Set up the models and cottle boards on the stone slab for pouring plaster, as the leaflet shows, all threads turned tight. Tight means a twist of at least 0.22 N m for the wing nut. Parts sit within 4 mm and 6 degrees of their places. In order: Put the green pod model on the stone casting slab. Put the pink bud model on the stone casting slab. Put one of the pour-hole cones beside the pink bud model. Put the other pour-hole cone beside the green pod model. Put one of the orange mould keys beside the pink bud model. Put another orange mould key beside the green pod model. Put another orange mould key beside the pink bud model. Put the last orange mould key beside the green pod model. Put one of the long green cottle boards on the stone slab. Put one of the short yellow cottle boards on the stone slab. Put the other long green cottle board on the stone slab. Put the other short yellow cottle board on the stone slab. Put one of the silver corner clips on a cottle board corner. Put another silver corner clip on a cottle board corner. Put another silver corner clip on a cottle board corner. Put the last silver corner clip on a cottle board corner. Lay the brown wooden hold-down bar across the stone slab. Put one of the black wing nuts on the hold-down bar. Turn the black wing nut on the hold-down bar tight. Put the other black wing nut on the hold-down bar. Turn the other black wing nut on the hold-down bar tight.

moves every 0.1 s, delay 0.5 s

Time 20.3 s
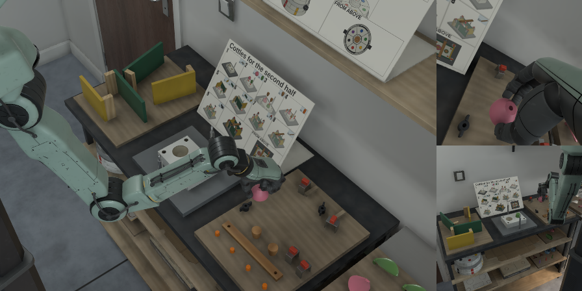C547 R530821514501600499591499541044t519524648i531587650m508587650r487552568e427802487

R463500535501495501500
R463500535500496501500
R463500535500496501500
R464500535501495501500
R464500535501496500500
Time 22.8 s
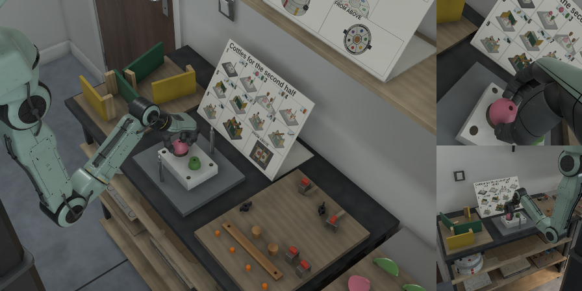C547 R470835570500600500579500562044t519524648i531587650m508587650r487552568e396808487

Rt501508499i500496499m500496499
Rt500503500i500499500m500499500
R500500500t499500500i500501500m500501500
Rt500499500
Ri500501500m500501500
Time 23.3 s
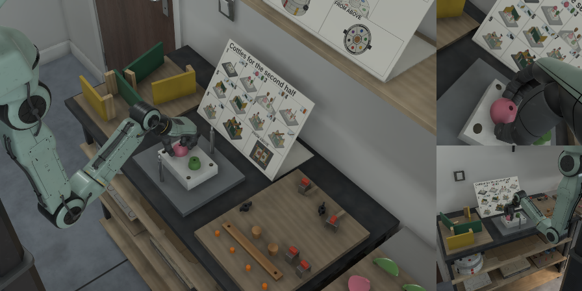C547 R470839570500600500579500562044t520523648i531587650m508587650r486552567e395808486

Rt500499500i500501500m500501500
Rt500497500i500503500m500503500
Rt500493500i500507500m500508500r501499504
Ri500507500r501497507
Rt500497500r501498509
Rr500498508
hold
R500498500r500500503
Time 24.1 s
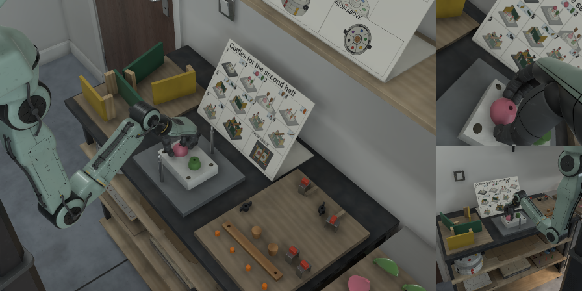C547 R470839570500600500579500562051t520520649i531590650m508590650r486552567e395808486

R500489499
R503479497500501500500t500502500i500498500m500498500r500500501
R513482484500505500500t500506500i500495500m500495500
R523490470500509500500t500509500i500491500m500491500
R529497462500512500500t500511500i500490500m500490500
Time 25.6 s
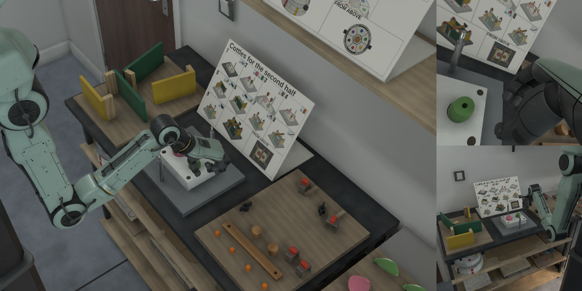C547 R495832538500600501596500527042t519524649i531586650m508586650r487548580e397808486

R533501459499515499500t500504499i500498500m500498499r500500499
R532501460499514499500t500501500i500501500m501500500r500500501
R531501461499513498500t500504500i500499500m500498500r500500499
R525505469499510498500t500498501i500501501m500501501r500500501
R517509478499507499500
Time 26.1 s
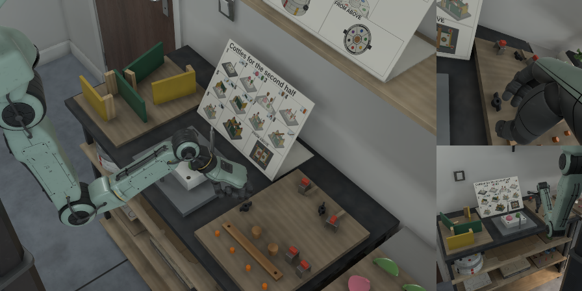C547 R513833515500600500600500495037t519528648i531584650m508584650r487548579e405808487

R509506488t500498500
hold
hold
R500500501
hold
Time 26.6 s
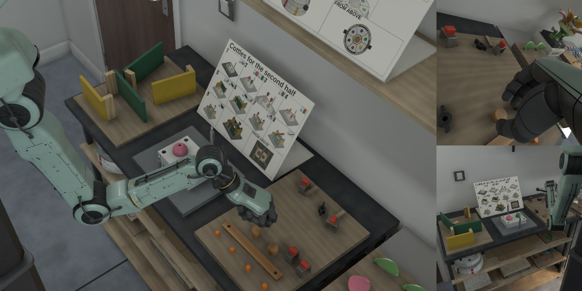C547 R529835495501600500596499472034t519530649i531584650m508583650r487548579e416806486

hold
R500509500
R499517500
R499518500
R499516500
R500513500
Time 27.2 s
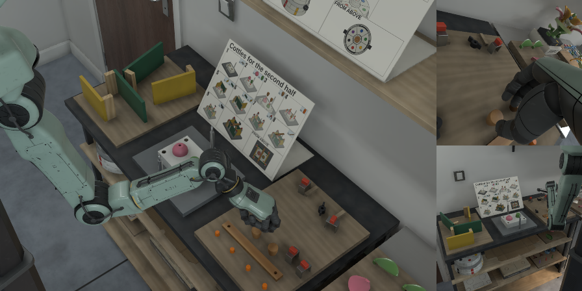C547 R530836493502600499596498471036t519529648i531584650m508584650r487548580e418805486

R500509501
R500504501
hold
hold
Rt500501500i500496499m500498499
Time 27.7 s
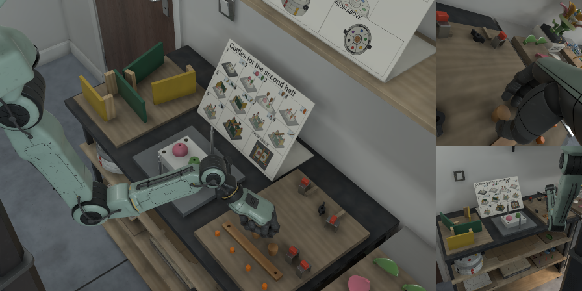C547 R530843493502600499596498471036t519529648i531584651m508584650r487548580e416806486

Rt500505500i500493499m500494499
Rm500495500
Ri500496500m500496500
Rt500504500i500496500m500496500
Rt500499500i500496500m500495500
Ri500501500
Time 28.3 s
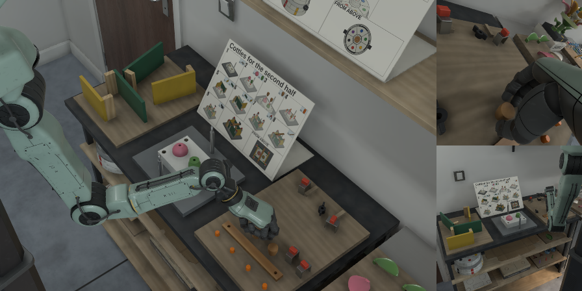C547 R530846493502600499596498471035t519529648i531583650m508583650r487548580e415806486

Rt500502500i500499500m500501500
Rt501508498i499498499m500501499r500500499
Rt501510498i499496499m500499499r500500496
Rt501507498i499497499
Ri499496499m500497499r500500496
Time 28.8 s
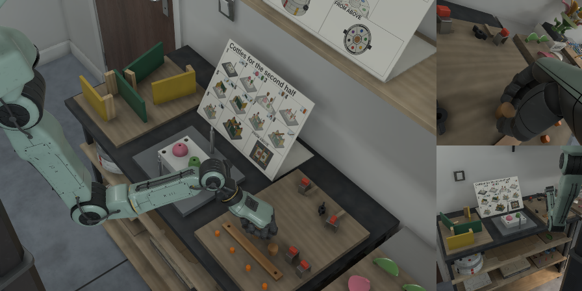C547 R530846493502600499596498471024t519533649i531576650m508576650r487548580e415806486

Rt500506499r500500497
Rr500500497
Rr500501497
R500499500r500501497
R500494500
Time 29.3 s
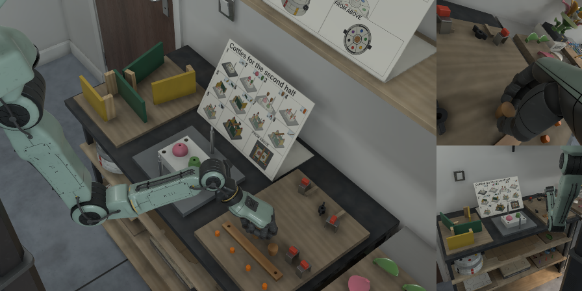C547 R530846493502600499596498471023t520535648i531577650m508576649r487548576e415806486

R500486500i500496499r500501497
R500475500500498500500
R498466501500497500500
R490461507500495500500t501507498r500501498
R480461515500492501500t501508498i499495499m500497499r500502499
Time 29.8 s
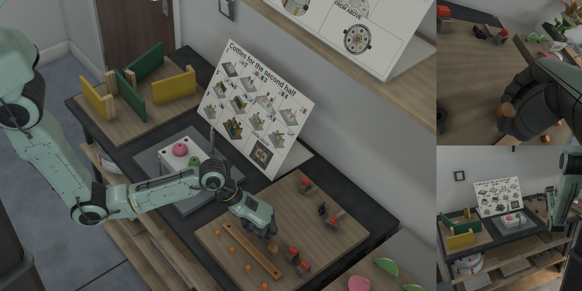C547 R530845493502600499596498471023t519534648i530576650m508576649r487549572e415806486

R469470523500491501500t501509498m500496499
R462481528500491501500
R459490531500490501500t501509498i499494498
R458496532500489501500
R458500533500489501500
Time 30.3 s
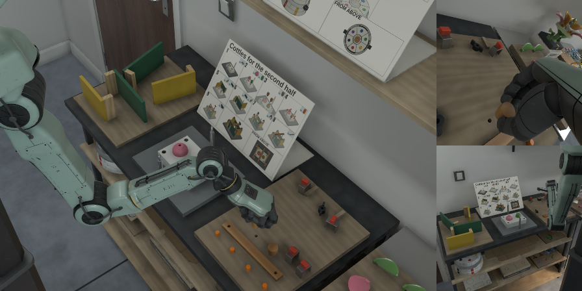C547 R528831494503600499597497475022t519534648i531576650m508576649r487550568e417805486

R459501534501489501500
R461501536501490501500
R464501539501490501500
R468501542500489501500
R471501544500489501500
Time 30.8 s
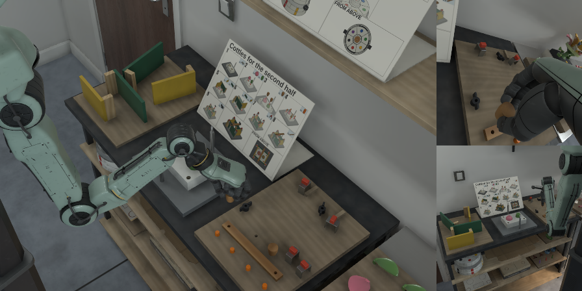C547 R508820509503600499600497494022t519535648i531576650m508576650r487552568e405808486

R474501547501489501500
R477501548501490501500
R480500549501490501500
R482500549501491501500
R483501547501492501500
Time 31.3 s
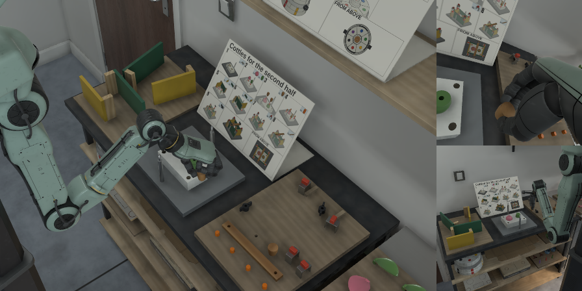C547 R487820530503600499599497513022t519535648i531576650m508576650r487552568e393809483

R485502541501493501500
R489506529501495501500
R494510517
R497508507501499500500
hold
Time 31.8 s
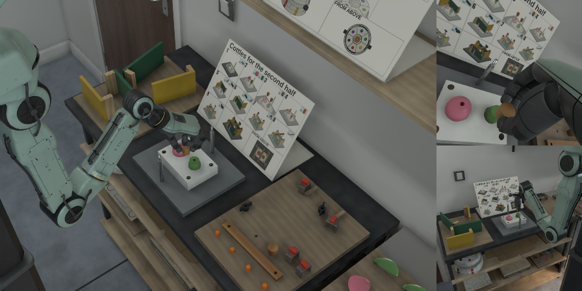C547 R475820556503600500595497532022t519535648i531576650m508576650r487552568e397808488

hold
hold
R500505500
R500509499
R500509499
